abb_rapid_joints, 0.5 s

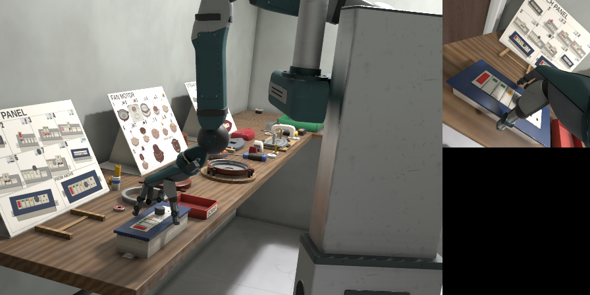R joints -75 71 116 -45 13, 156 437 60, -12 6 -99, 43 90 0, 67, tips 14 -9 124, 15 101 125, 6 45 63. Torso joints 859. Base. Camera -1019 438 504, 97 -12 -22, -10 -99 10
MoveAbsJ [-74.7,70.7,116.3,-45.0,13.0], vmax, fine, tool0;
g_MoveTo 66.5;
Set_thumb [14.4,-8.8,124.0];
Set_index [15.1,100.6,125.4];
Set_middle [6.3,44.8,62.7];
Set_torso [859.5];
Set_base [0.0,0.0,0.0];

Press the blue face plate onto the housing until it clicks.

MoveAbsJ [-74.8,68.3,118.1,-44.5,13.1], vmax, fine, tool0;
g_MoveTo 60.3;
Set_thumb [15.4,-2.6,124.8];
Set_index [15.1,96.0,125.9];
Set_middle [6.3,43.8,74.1];
Set_base [-0.2,0.0,0.0];
